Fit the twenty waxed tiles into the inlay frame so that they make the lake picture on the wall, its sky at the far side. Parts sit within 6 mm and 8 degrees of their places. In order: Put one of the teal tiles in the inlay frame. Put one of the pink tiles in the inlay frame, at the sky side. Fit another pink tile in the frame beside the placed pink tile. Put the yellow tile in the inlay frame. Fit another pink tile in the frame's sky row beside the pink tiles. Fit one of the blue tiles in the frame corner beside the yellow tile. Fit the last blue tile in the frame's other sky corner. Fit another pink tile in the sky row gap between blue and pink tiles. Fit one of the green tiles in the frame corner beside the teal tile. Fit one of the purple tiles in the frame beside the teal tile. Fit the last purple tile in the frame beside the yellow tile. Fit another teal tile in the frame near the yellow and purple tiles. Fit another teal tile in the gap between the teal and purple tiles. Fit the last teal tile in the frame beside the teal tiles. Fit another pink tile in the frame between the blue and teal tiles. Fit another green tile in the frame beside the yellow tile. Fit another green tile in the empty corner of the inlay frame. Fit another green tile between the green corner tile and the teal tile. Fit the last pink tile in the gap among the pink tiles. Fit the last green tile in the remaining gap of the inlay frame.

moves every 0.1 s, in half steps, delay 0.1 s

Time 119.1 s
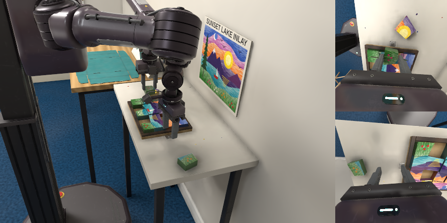C533 R510650445500600500452500588056e504543382 L484644519500600501593500536041e450543576

R554502409498492499500e458512438 L466508418498494499500
R544502424498494499500e471500462 L471506432500496500500
R526502452500496500500e482504479 L479506457
R514500479 L490504480
R502500494 L495502496498498499500
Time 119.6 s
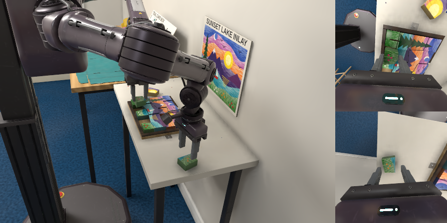C533 R523651423499600501447499585056e493546365 L476646499500600501592500540041e461547564

R499498502 L496500501
hold
hold
hold
hold
